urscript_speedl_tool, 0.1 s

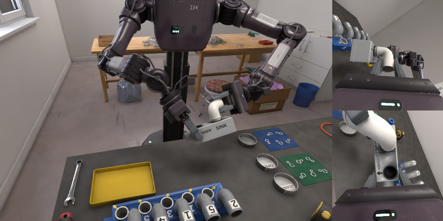R 105 392 465, 62 68 -40, 1 -52 -86, 55. L 171 327 535, -83 1 -56, -34 -81 49, 33. Camera 543, 1 55 84, 100 -2 0

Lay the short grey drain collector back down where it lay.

speedl(in_tool([-0.001, 0.037, -0.003, 0.16, -0.04, -0.55]), a=5) # right
rq_move(151) # right
speedl(in_tool([0.018, 0.011, -0.008, -0.03, -0.51, 0.03]), a=5) # left
rq_move(254) # left
